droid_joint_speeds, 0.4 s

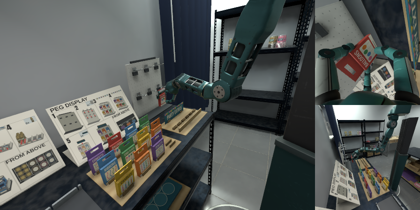R joints -10 12 86 -29 -32 -111, 634 103 134, 59 35 -73, -75 56 -34, 64, tips 0 -46 152, 24 14 150, -40 23 152. Torso joints 793. Base. Camera -236 462 462, 88 -31 -37, -37 -92 -11

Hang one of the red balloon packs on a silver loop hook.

[-0.02, 0.21, -0.32, -0.12, 0.08, 0.14, 0.67, 0.000, 0.000, 0.000, 0.000, 0.000, 0.000, 0.000, 0.000, 0.000, 0.000, 0.000, 0.000, 0.000]
